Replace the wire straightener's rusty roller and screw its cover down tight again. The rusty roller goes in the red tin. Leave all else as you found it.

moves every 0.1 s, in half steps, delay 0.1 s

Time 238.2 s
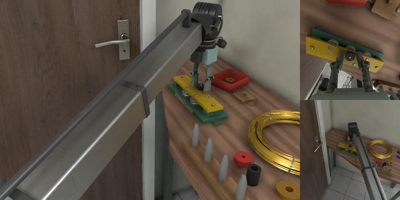C530 R541615472500600500570500429038e528564452

R500500500500500500462
hold
hold
hold
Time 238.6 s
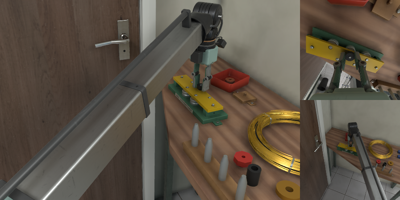C530 R541615472500600500571500429025e528564452

R500500500500508500500
R500500500500546500500
R500500500500590500500
R500500500500626500500
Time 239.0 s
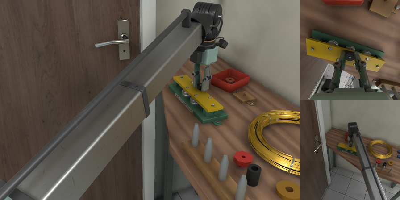C530 R541615472500600500566500425025e528564452

R500500500500642500500
R500500500500648500500
R501500498500648500500
R501500498500648500500
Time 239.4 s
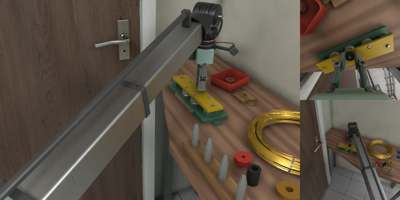C530 R541615472500600500488500401025e528564452

R501500498500648500500
R499500497500650500500
R500500496500650500500
R500500496500650500500
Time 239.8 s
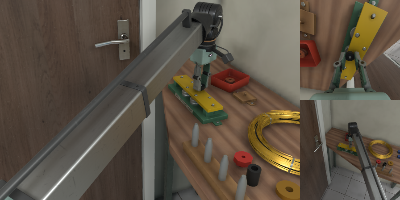C530 R541615473500600500418500442025e528564452

R500500496500648500500
R498500495500648500500
R498500495498648499500
R498500495498650499500
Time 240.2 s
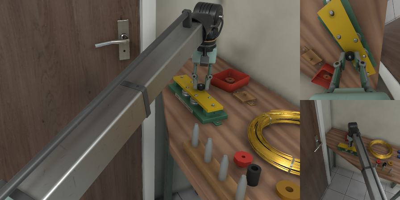C530 R541615473500600500401500512025e528564452

R497500496500650500500
R496500496500650500500
R496500496499648502500
R496500496499648502500
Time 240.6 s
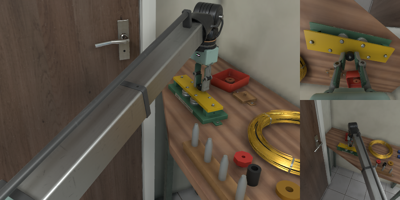C530 R542615473500600501451500587025e528564452

R496500496499648502500
R495500497499648502500
R495500497499648502500
R495500497499648502500
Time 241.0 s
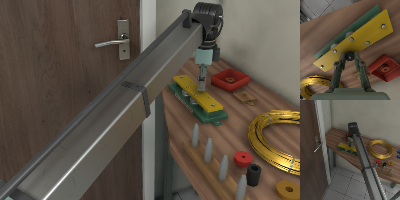C530 R542615472501600500532500595025e528564452

R496500500500648500500
R496500500502648501500
R496500500502650501500
R496500500502652501500
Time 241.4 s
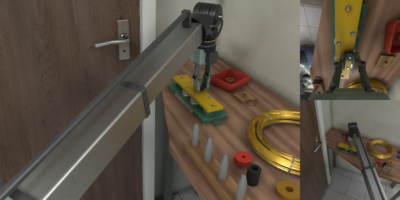C530 R541615472500600500591500541025e528564452

R498500499500646500500
R498500499500606500500
R497500501500560500500
hold
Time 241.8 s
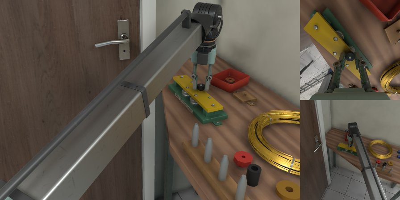C530 R541615472500600500596500471025e528564452

hold
hold
hold
R500500500500502500514
hold
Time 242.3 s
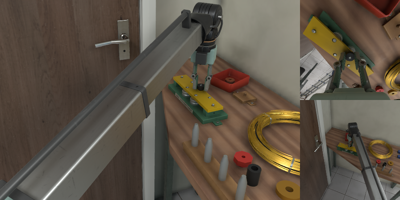C530 R541615472500600500594500466025e528564452

hold
hold
R500500500
hold
R500500500500476500500
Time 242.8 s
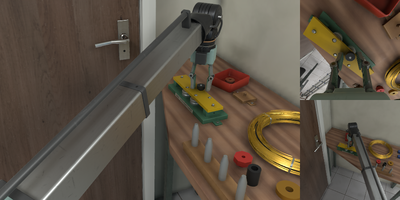C530 R541615472500600500594500465039e528564452

R500500500500436500500
R500500500500396500500
R500500500500374500500
R500500500499366502500
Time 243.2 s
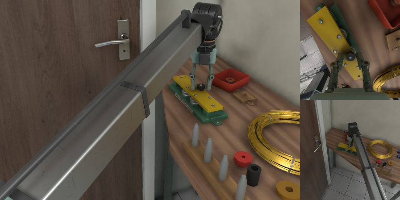C530 R541615472500600500600500491039e528564452

R500500500500364500500
R500500500500382500500
R500500500500414500500
R500498500500450500500
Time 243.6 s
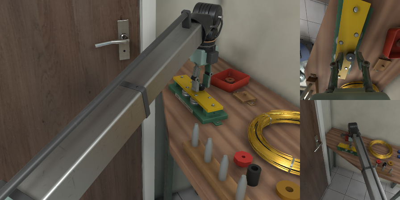C530 R541615472500600500579500561039e528564452

R500500500500476500500
hold
R500500500
R500500500500500500461
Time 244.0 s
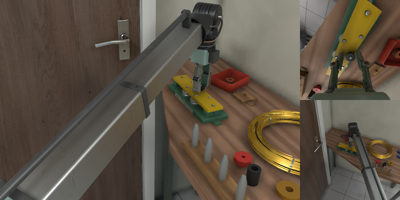C530 R541615472500600500564500577039e528564452

hold
hold
hold
hold
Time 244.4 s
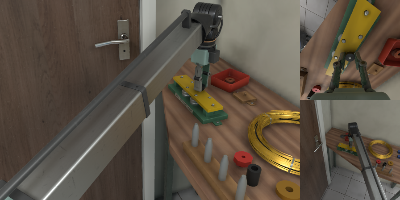C530 R541615472500600501564499577027e528564452

hold
R498500499499526502500
R498500499499568502500
R499500497499612502500
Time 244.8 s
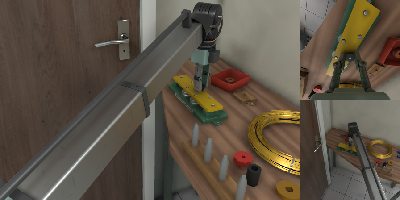C530 R541615472500600500568500574027e528564452

R499500497500638500500
R499500497500646500500
R496500498500648500500
R498500499500628500500
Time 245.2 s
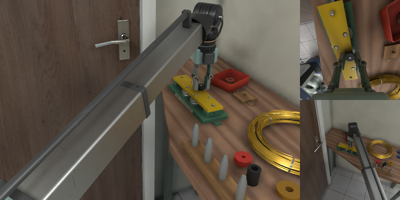C530 R541615472500600500599500511027e528564452

R498500499499584502500
hold
hold
hold
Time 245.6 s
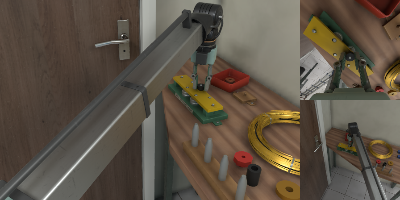C530 R541615472500600500594500465025e528564452

R498500499
R498500499500500500525
hold
hold
hold
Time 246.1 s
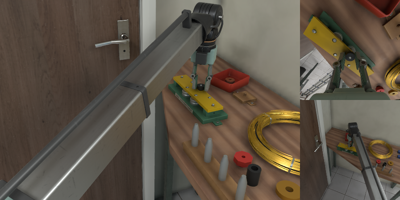C530 R541615472500600500594500465036e528564452

hold
hold
R500496500
R500478500
R498456499501500498504
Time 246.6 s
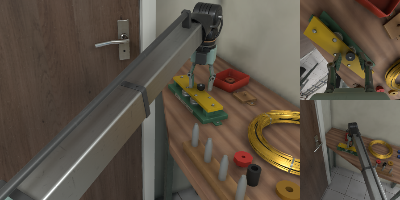C530 R541615472500600500594500465050e528564452

R496438494511500496500
R492434489522500491510
R488440483536500487500
R486448479548500482505
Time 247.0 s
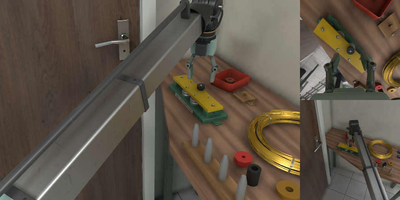C530 R540606471502600507594500465060e526557449

R484458478555500481500
R485462477558500478505
R483462476558500478500
R483462476558500478506
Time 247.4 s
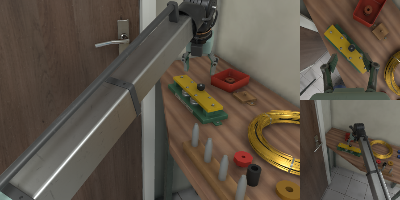C530 R538599468513592536594500465070e518554430

R483460476557500480500
R484462474557502480503
R485466477550502481500
R488472480542500483500
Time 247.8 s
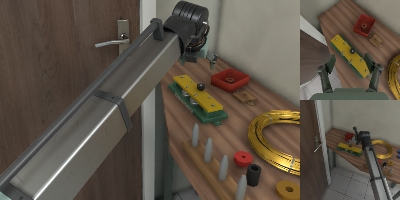C530 R535592464523574563594500465080e509557411

R490480488528500489500
R496490494
hold
hold
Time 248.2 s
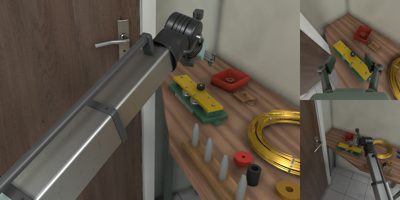C530 R534589462528562574594500465080e504562401

hold
hold
hold
R500502500
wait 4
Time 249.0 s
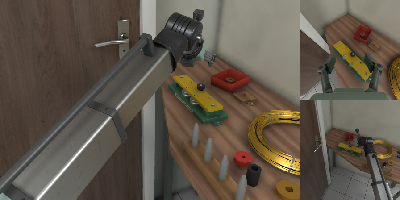C530 R534589462528562574594500465080e504562400

hold
hold
hold
hold
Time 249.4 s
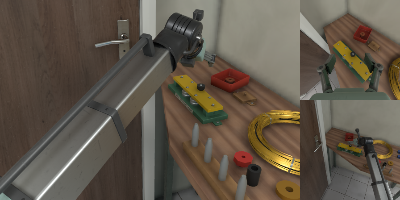C530 R534589462528562574594500465080e504562400

hold
hold
hold
hold
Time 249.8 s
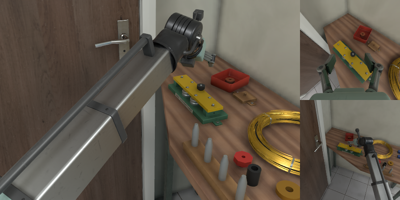C530 R534589462528562574594500465080e504562400

done
